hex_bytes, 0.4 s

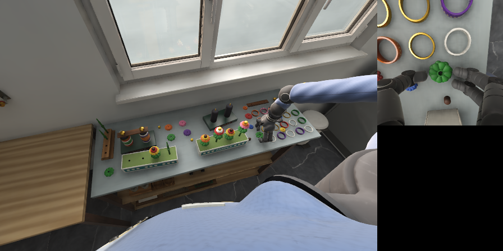R 472 898 548, 0 100 0, 9 0 -100, 52, tips 0 -38 162, 15 36 163, -15 37 163. Base. Head -15 55. Camera 1652, 0 82 57, 100 1 0

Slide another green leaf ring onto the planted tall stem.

803805869800800800A7B800800800800800800800800800800800800800800
